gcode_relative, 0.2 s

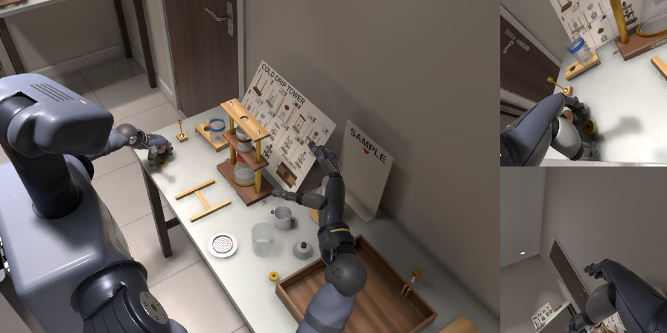R 469 -98 571, -24 97 -5, 87 24 43, 96, tips 15 -12 123, 21 106 124, 4 106 125, -13 107 122, -28 104 102. L 398 587 26, 0 -1 -100, -92 -39 0, 55, tips 15 -11 125, 23 -81 125, 6 -81 126, -10 -40 66, -22 -39 60. Base. Camera 70 -591 1251, 35 59 -73, 86 -51 0

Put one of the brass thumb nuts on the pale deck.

T2 G91 G1 X0.5 Y-0.1 Z-8.3 A0.7 B0.2 C0.0 S44.6
T2 M100 (thumb) 0.0 -1.5 0.0
T2 M100 (index) 0.2 -1.0 0.0
T2 M100 (middle) 0.0 -1.0 0.1
